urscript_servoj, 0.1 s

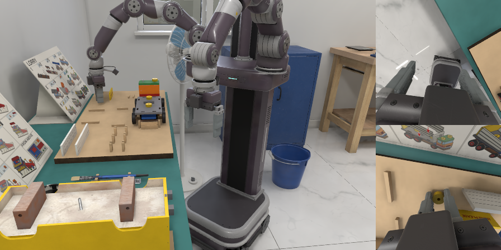R joints 42 49 20 74 1 36 -18, 413 -508 43, 1 0 -100, -41 -91 0, 25. L joints -1 37 20 79 0 44 1, 524 183 124, 0 0 -100, 0 -100 0, 94. Torso joints 711. Base. Camera 1187 648 483, -72 -57 -40, -62 78 1
servoj([0.7395, 0.8566, 0.3478, 1.2911, 0.0096, 0.6358, -0.3195]) # right
rq_move(188) # right
servoj([-0.0089, 0.6514, 0.3417, 1.3757, 0.0001, 0.7729, 0.0088]) # left
rq_move(0) # left
set_torso([0.711])
set_base([0.000, 0.000, 0.0000])

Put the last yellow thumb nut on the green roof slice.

servoj([0.7273, 0.7643, 0.3598, 1.3656, 0.0013, 0.6484, -0.4686]) # right
rq_move(212) # right
servoj([-0.0082, 0.6510, 0.3420, 1.3762, 0.0005, 0.7723, 0.0078]) # left
set_base([0.000, 0.000, 0.0001])
